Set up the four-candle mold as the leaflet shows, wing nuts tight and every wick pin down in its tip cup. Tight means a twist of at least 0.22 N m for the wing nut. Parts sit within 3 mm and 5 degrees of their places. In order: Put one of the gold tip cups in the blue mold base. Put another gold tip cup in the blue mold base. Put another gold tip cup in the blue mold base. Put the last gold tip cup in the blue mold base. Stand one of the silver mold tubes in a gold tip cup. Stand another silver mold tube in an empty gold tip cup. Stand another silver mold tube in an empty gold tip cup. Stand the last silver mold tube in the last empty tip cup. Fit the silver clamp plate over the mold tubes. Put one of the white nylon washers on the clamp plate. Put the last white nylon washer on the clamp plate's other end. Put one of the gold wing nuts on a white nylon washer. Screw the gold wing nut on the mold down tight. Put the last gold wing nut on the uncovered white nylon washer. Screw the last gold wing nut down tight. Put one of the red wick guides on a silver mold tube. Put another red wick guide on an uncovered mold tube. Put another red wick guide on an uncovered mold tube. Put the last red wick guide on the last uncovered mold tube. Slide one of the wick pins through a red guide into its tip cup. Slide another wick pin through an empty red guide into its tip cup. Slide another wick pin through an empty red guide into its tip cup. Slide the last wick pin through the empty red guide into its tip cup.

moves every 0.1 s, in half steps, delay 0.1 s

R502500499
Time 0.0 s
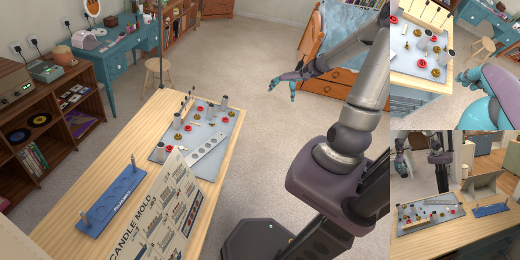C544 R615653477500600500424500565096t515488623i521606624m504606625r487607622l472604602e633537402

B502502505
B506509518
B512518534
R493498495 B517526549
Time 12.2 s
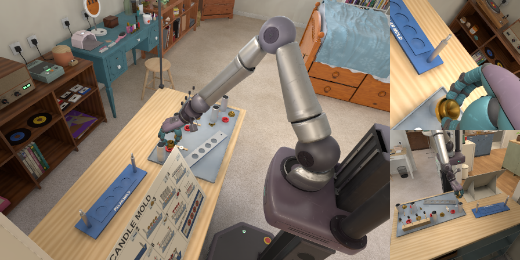C544 R485685416500600500400500495025t515526624i524565625m506567625r490543556l478542551e561560409

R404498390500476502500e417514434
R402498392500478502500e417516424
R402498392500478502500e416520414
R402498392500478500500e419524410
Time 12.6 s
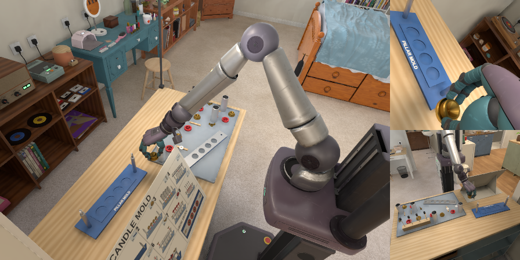C544 R467685396500600500402500480025t515526624i524565625m506567625r490543556l478542551e543563394

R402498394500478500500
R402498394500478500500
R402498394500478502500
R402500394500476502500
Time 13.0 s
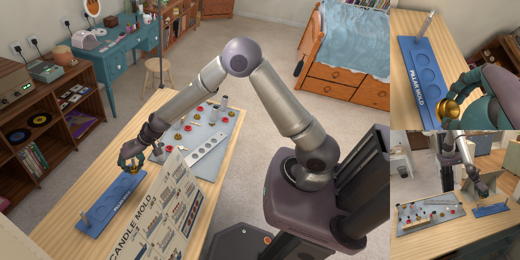C544 R452686381500600500405500469025t515526624i524565625m506567625r490543556l478542551e534566383

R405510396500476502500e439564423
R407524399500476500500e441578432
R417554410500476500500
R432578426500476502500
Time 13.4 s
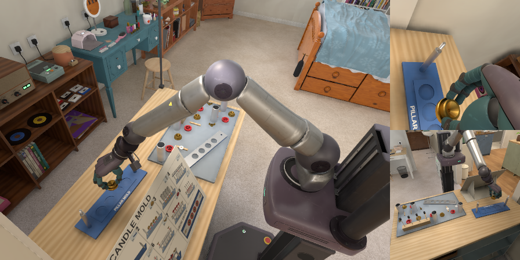C544 R436687363500600500410500456025t515526624i524565625m506567625r490543556l478542551e523576369

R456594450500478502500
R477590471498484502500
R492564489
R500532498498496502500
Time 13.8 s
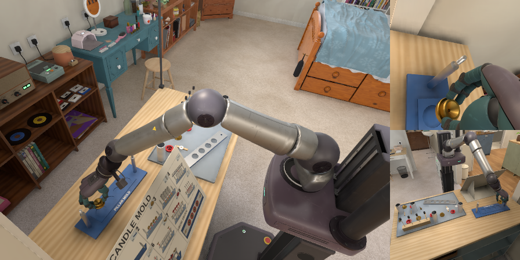C544 R426701353501600500416501445025t515526624i524565625m506567625r490543556l478542551e515593364

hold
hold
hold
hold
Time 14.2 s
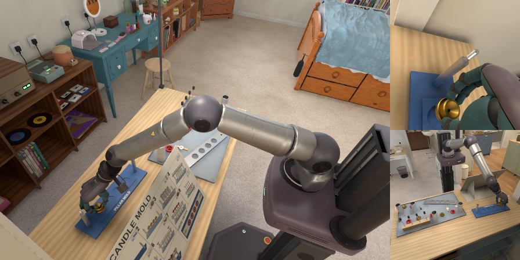C544 R426706352500600500417500444025t515526624i524565625m506567625r490543556l478542551e514597365

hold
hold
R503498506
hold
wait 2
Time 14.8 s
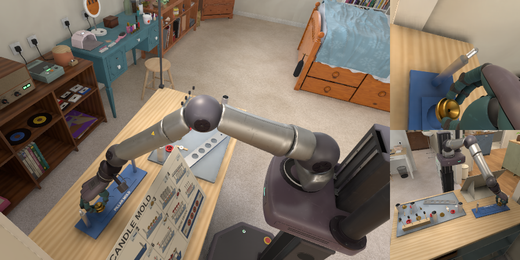C544 R425706353500600500417500444025t515526624i524565625m506567625r490543556l478542551e514597365

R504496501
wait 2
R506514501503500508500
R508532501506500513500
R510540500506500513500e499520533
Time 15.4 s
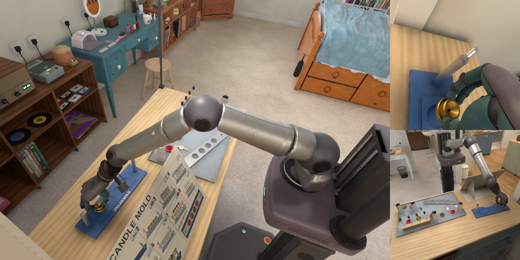C544 R426706353499600500417499444025t515526624i524565625m506567625r490543556l478542551e514597366

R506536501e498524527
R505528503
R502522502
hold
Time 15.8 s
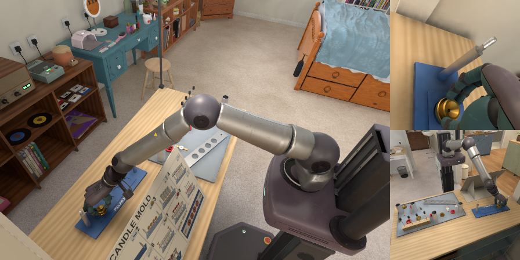C544 R426713353493600503417496444025t515526624i524565625m506567625r490543556l478542551e514600370

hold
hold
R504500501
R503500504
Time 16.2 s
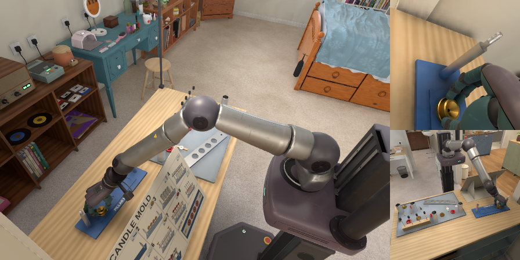C544 R426714353493600503417496444025t515526624i524565625m506567625r490543556l478542551e513602371

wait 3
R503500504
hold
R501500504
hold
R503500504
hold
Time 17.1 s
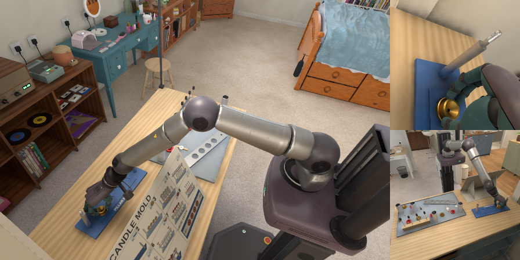C544 R426715354493600503417496444025t515526624i524565625m506567625r490543556l478542551e513602371

hold
hold
Rt500506499i499497499m500497499
Rt499500500i500499500m500499500
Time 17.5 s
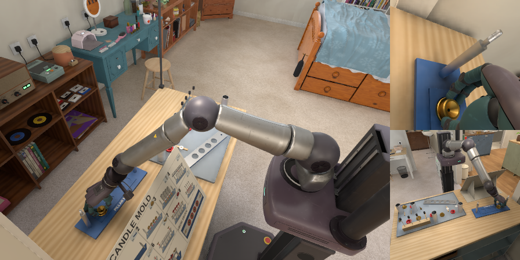C544 R426715354493600503417496444025t516526624i524566625m506567625r490543556l478542551e513602371

Rt500498500i500502500m500502500
Rt500496500i500504500m500504500
Rt500495500i500506500m500506500r500499502l500499501
Ri499506500r500496504l501497503
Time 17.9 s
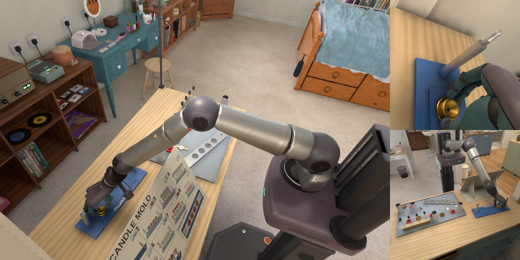C544 R426715354493600503417496444030t515524625i525568625m506570625r490543556l478542551e513602371

Ri499503500m500502500r500499505l501498505
R502498500r500499503
Rr499501505l500500502
Rl500501503
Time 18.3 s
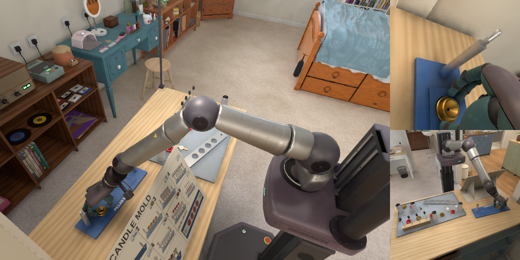C544 R426715354493600503417496444038t515520625i524573625m506574625r490541561l479539555e513602371

hold
Rr500500502l500500503
hold
hold
R502468502t500498500i500502500m500502500r500499501l501500501
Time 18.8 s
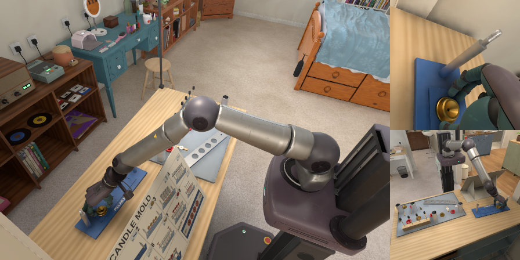C544 R426715354493600503417496444038t515520625i524573625m506574625r490541565l478539559e513602371

R505438503
R513408518500498498500
R526398538501496496500e527418506
R542404564501494496500
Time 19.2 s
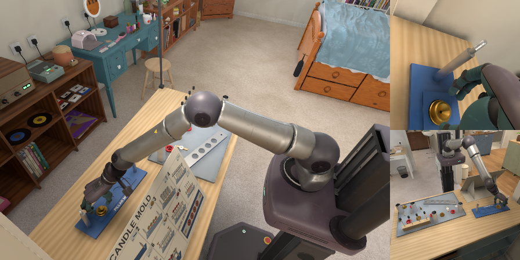C544 R426707354493600503418496444042t515518625i524575625m506576625r490540566l479539560e515596370

R556418586501492496500
R564432597501492496500
R567440603501492494500
R569444606501492494500e542448550
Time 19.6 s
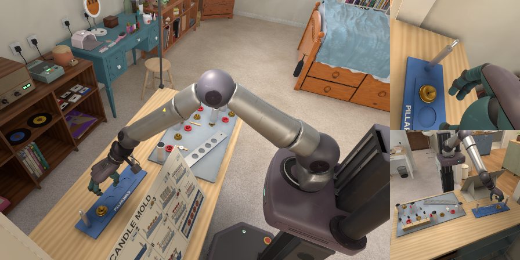C544 R434693367495600503420498440042t515518625i524575625m506576625r490540566l479539560e521582376

R570446608501494494500e544454550
R572450610501494496500
R572454610501494496500
R574462612501492494500
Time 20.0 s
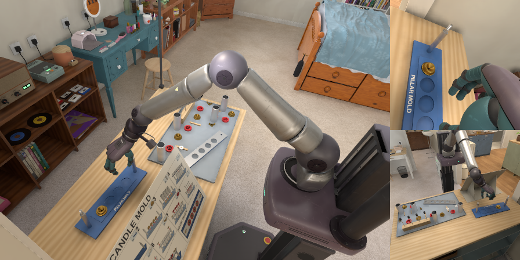C544 R445684384498600504422501437042t515518625i524575625m506576625r490540566l479539560e529573384

R572470612501492494500
R573480614501492494500e532492552
R575492614501492496500
R575502616501492496500
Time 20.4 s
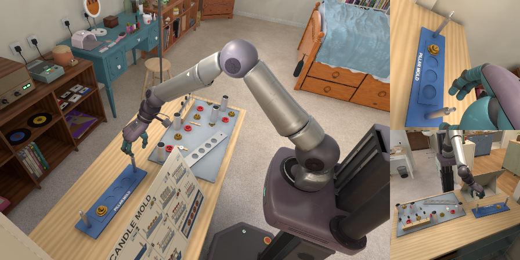C544 R457679403500600505425504434042t515518625i524575625m506576625r490540566l479539560e535569391

R575512614501492496500
R574524612501494494500
R572534610501494494500e518534560
R572540610503494495500
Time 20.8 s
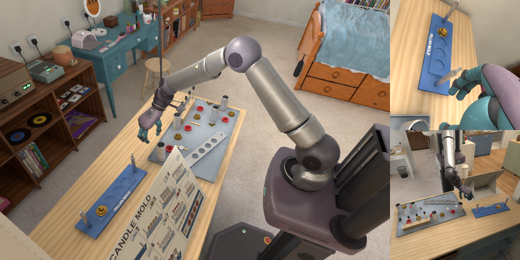C544 R469680422503600506428506431042t515518625i524575625m506576625r490540566l479539560e539571400

R572544608503494495500
R570546608503492495500
R569550606
R569554605501494496500e518568562
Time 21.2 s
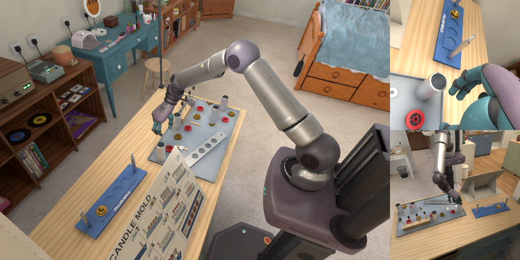C544 R481687440505600507431509428042t515518625i524575625m506576625r490540566l479539560e542578410

R566560597501494496500e520574560
R553564581503494495500
R539564557502494498500
R523544531
